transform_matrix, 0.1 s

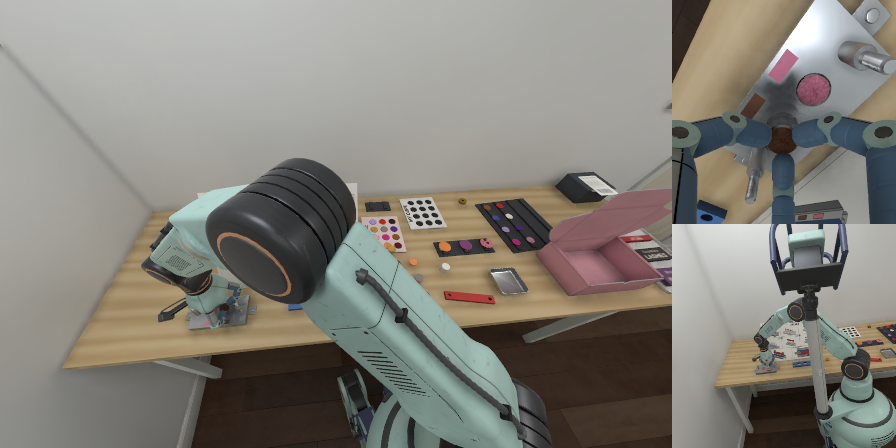R 359 404 39, 0 1 -100, 99 -11 0, 20, tips 0 -19 133, 15 7 133, -16 8 132. Base. Camera 50 185 659, 61 -21 -77, -33 -95 0
matrix: 0.107 0.994 0.004 0.359 0.994 -0.107 0.008 0.404 0.008 0.003 -1.000 0.039; gripper: 0.020; thumb: 0.000 -0.019 0.133; index: 0.015 0.007 0.133; middle: -0.016 0.008 0.132
base: 0.000 0.000 0.000

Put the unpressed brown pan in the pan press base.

matrix: 0.109 0.994 0.004 0.360 0.994 -0.109 0.007 0.403 0.008 0.003 -1.000 0.027; gripper: 0.005; thumb: 0.000 -0.016 0.131; index: 0.011 0.005 0.131; middle: -0.011 0.005 0.129
